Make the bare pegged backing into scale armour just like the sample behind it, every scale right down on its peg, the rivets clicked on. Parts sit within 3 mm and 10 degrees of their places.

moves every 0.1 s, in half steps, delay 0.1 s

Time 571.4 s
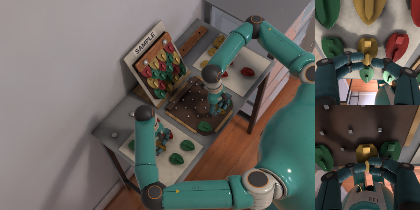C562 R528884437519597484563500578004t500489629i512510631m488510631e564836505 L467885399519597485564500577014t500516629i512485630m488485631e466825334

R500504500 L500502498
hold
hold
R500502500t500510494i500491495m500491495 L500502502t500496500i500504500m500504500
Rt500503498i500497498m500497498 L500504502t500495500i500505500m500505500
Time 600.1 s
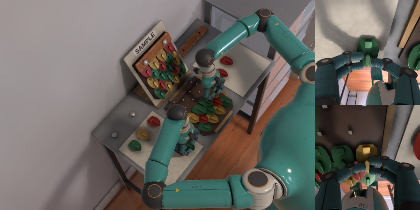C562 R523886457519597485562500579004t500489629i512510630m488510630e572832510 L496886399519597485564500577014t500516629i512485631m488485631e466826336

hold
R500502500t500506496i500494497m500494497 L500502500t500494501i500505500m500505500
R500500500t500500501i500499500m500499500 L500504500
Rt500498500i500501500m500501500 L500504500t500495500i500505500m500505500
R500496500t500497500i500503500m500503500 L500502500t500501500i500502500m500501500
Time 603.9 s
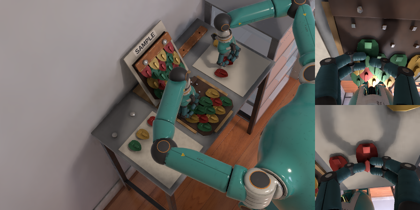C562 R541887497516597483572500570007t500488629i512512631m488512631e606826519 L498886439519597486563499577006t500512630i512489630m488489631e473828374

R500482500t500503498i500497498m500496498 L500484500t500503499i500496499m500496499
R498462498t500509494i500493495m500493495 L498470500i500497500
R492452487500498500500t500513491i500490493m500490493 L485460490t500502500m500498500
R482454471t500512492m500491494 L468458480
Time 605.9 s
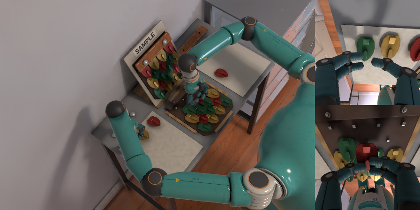C562 R506878447518597485563500578004t500489629i512511630m488511630e556830499 L442881402519597485563500578014t500516629i512484630m488485630e466824346

R500514502 L497502496500506500500
R497528504500502498500 L495504493502512500500
R500530502e500508498 L497510494
R500524500 L501514496500504500500
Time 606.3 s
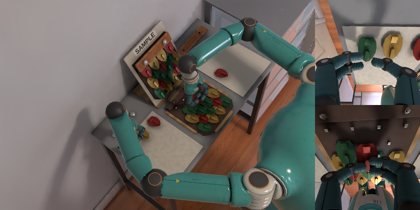C562 R506881447518597485563500578004t500489629i512511630m488511630e556831499 L441881401518597484566500575014t500516629i512484630m488485630e466825345

R500520500 L504518497
R500520502 L504520497
L502514498
L502510498
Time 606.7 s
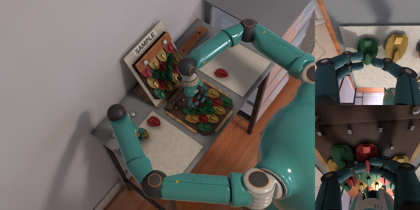C562 R506886447519597485563500577004t500489629i512511630m488511630e557833499 L442885400518597484567500574014t500516629i512484630m488485630e466825344

R500500500 L500506498
hold
L500500500
hold
Rt500509494i500492496m500492495 Lt500496500i500504500m500504500
Rt500503498i500497499m500497499 L500504500t500495500i500505500
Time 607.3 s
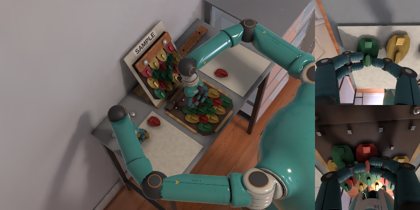C562 R506886447519597485563500577004t500489629i512511630m488511630e557833499 L442886400518597484567500574014t500516629i512484630m488485630e466826343

R500498500t500499500i500501500m500501500 Li500505500m500505500
Rt500498500i500502500m500502500 L502504500t500496500i500505500m500505500
R500494500t500497500i500504500m500504500 L502502500t500499499i500501499m500501499
R500482500t500497500 L500484500t500494496i500505497m500505497
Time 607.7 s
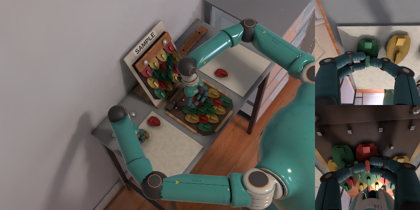C562 R506886447519597485563500577007t500487629i512512630m488512631e557833499 L442886400518597484567500574006t500512630i512489631m488489631e466826343

R500470502500498500500t500497500 L502462502t500490492i500509494m500509494
R506462517500490500500 L516450512t500488492i500510494m500510494
R513458538500478500500m500501500 L535454527500498500500i500511495m500510495
R525460570500460500500e533462527 L562460549t500488493
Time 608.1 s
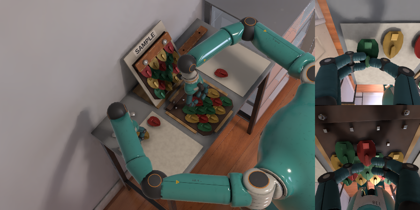C562 R506880449519597485561500579013t500484629i512515630m488515631e557830499 L443880401518597484567500574005t500511628i512489630m488490630e466823344

R534466595500444500500t500499501e546440532 L588466568
R536478608500436500500e554446534 L600480578498498500500
R536492610500436500500e554470532 L598492578
R538502610500436500500e557476530 L598502578500498498500
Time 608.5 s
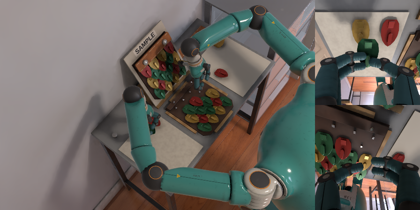C562 R512873467523597493528500596015t500483629i512515630m488515631e566820506 L460873414517597484566500575004t500511629i512490631m488490630e467821351

R538500610500436500500e557480528 L598502578
R538498608500436500500e559488526 L598500578500498500500
R540504608502436500500e559496524 L599502576500496500500
R538504610502434500500 L598498578
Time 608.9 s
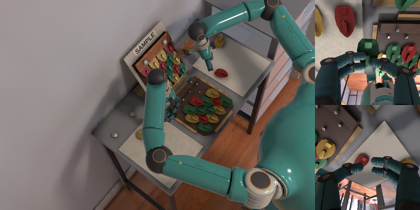C562 R520873491524597504482501598015t500483630i512515630m488516631e579817512 L481874431518597484565500576004t500511629i512490631m488490630e471822366

R538512610500434500500 L599502576500498498500
R538520608500436500500 L598508578500498498500
R536528604502438500500 L595518573500498500500
R527528580502452500500 L573522556
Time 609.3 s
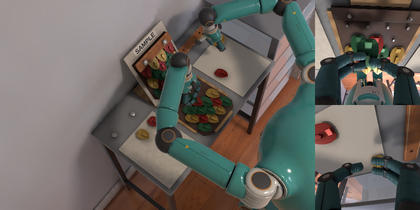C562 R528875515519597514439501579015t500483630i512515630m488516631e592817516 L502874448519597484564500577004t500511629i512490631m488490630e479822384

R519524555500468500500 L548522537502498500500
R509514525500484500500 L522514517
L505506505
hold
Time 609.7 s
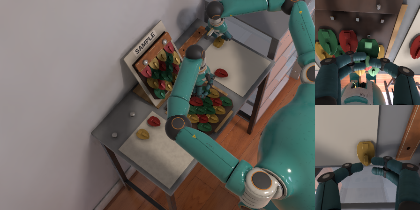C562 R533880528515597518421501561015t500483630i512515630m488516631e599818518 L514878456518597485563500578004t500511629i512490631m488490630e486824393

R500500500
R500500500 L500500500
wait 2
R498502498
hold
